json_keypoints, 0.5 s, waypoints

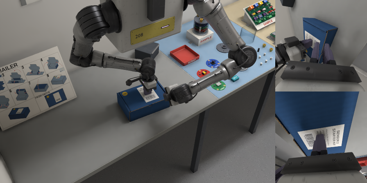R -14 38 909, -2 0 -100, -100 7 3, 0. L 98 90 950, -69 5 -72, 72 -4 -70, 14. Base. Camera 1056 -610 2151, -62 34 -70, 50 87 -2
{"right": {"points": [-10.7, 37.6, 1028.7, -3.7, 37.6, 908.5, -23.6, 38.9, 909.0]}, "left": {"points": [181.5, 84.3, 1036.1, 110.5, 89.2, 938.0, 85.9, 90.7, 961.9]}, "base": [0.0, 0.0, 0.000]}

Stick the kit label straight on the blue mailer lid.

{"right": {"points": [-10.8, 38.2, 1027.2, -3.6, 38.1, 907.0, -23.9, 39.5, 907.5]}, "left": {"points": [148.5, 208.9, 1065.3, 105.0, 211.6, 952.2, 75.1, 213.5, 968.9]}, "base": [-0.1, -0.4, 0.000]}
